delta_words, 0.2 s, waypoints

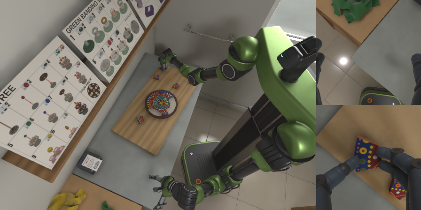R 50 1311 1187, 0 100 -1, 41 -1 -91, 26, tips 0 -21 145, 12 20 146, -12 23 147. L -14 1042 115, -56 82 -13, -22 0 98, 126, tips 0 75 145, 12 -74 147, -12 -74 147. Base. Camera 1357, 0 86 51, 100 0 0

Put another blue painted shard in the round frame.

R left 1 up 19 near 2 cw 1 close 15t500506498i500494498m500494499 L right 0 tipaway 0 B500500500
